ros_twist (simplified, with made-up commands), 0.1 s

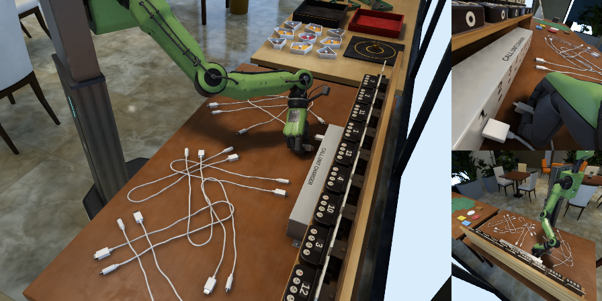R 387 -629 798, 15 -32 -94, -90 -44 0, 0, tips 18 36 105, 19 56 107, 6 43 71, -10 41 63. Base. Camera -290 -1210 1536, 41 63 -65, 84 -54 1

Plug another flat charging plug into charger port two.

twist: {linear: {x: 0.000, y: 0.000, z: 0.000}, angular: {x: 0.00, y: 0.00, z: 0.00}}
gripper: {position: 0.000}
thumb: {thumb_x: -0.009, thumb_y: -0.008, thumb_z: 0.010}
index: {index_x: 0.000, index_y: 0.011, index_z: 0.010}
middle: {middle_x: 0.000, middle_y: 0.000, middle_z: 0.000}
ring: {ring_x: 0.000, ring_y: 0.000, ring_z: 0.000}
cmd_vel: {linear: {x: 0.000, y: 0.000}, angular: {z: 0.00}}
